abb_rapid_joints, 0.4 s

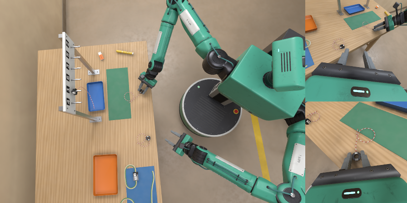R joints 90 120 -124 132 -151 24 47, 358 -532 21, 72 -3 -69, -4 -100 1, 29. L joints 109 7 -118 100 124 -11 159, 505 -216 165, 1 -79 -61, -100 -1 -1, 46. Torso joints 582. Camera 568 -289 1261, -15 -11 -98, -58 82 0
T_ROB_R: MoveAbsJ [89.5,120.0,-124.3,131.8,-151.2,24.5,47.5], vmax, fine, tool0;
T_ROB_R: g_MoveTo 29.0;
T_ROB_L: MoveAbsJ [108.6,6.5,-118.1,99.8,124.4,-10.8,158.5], vmax, fine, tool0;
T_ROB_L: g_MoveTo 46.0;
Set_torso [581.6];

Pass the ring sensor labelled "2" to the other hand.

T_ROB_R: MoveAbsJ [82.6,110.6,-118.4,129.8,-144.7,19.3,40.4], vmax, fine, tool0;
T_ROB_R: g_MoveTo 19.0;
